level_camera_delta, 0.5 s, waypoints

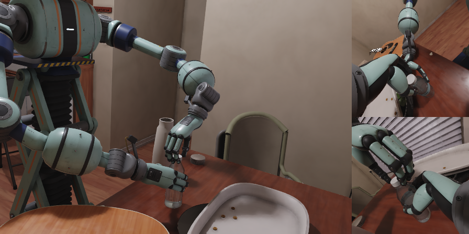R 40 466 896, 44 49 76, 87 0 -50, 48, tips 13 15 124, 21 77 125, 4 79 125, -13 77 122. L 41 393 900, 1 100 0, 68 -1 73, 45, tips 15 -19 124, 21 -78 125, 4 -80 125, -12 -74 121. Camera 1306, 2 28 96, 100 -9 0

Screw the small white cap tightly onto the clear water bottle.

R501500500500500500485t500533492i500481497m500489498r500494499 L501498498498426501496t500500500i500503501m500505500r500498500
